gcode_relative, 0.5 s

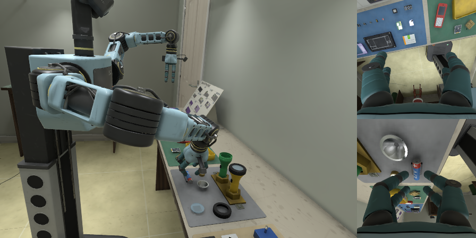R 450 -68 54, -9 43 -90, -98 -21 0, 28, tips 19 -22 131, 19 22 131, -19 22 131, -19 -22 131. L 345 423 324, 0 0 -100, 0 -100 0, 112, tips 19 66 131, 19 -66 131, -19 -66 131, -19 66 131. Base. Camera 364 -744 467, 4 95 -31, 100 -2 7

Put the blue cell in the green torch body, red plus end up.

T1 G91 G1 X-0.4 Y-3.5 Z-30.6 A-1.6 B-0.3 C0.0 S28.9
